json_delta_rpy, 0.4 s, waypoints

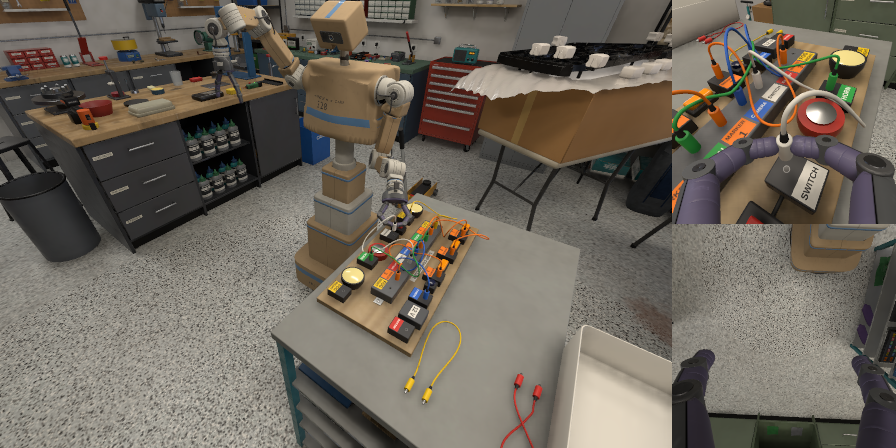R 430 -291 1223, 2 0 -100, 0 100 0, 126, tips 0 -74 146, 0 74 147. L 439 514 917, 74 45 -49, 51 -86 -1, 7, tips 0 13 130, 0 -11 131. Base. Camera 1226 830 1551, -65 -47 -60, -59 81 0

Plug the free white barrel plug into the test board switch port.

{"right": {"position": {"x": 0.1, "y": 0.1, "z": -0.1}, "index": {"index_x": 0.0, "index_y": -0.1, "index_z": 0.0}}, "left": {"position": {"x": -2.7, "y": -1.2, "z": -8.9}, "rotation": {"roll": 0.4, "pitch": 0.3, "yaw": -0.5}, "grip": 0.00, "thumb": {"thumb_x": 0.0, "thumb_y": -20.0, "thumb_z": -15.1}, "index": {"index_x": 0.0, "index_y": 30.9, "index_z": -25.2}}, "base": {"forward": -0.1, "left": -0.1, "turn_left": 0.0}}
